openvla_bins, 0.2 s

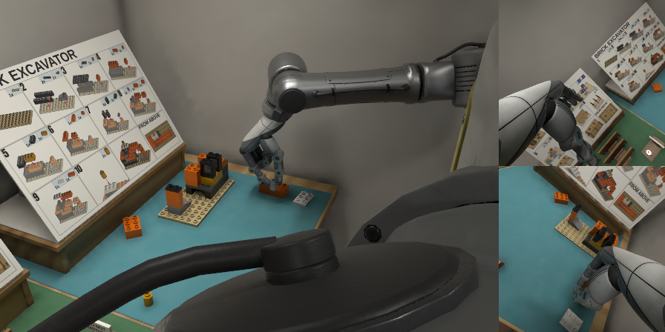R 47 28 987, 35 87 34, -85 15 50, 3, tips 16 35 134, 17 62 135, 7 47 71, -11 44 63. L -339 -18 457, 0 87 50, 77 31 -55, 104, tips 9 10 133, 25 -112 135, 6 -113 135, -11 -113 131. Base. Camera 581, 0 -87 -50

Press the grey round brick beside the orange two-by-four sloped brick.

109 103 123 128 128 128 0 128 128 128 128 127 128 128 128 128 128 128 128 128 128 128 128 128 128 255 128 128 128 128 128 128 128 128 128 128 128 128 128 128 128
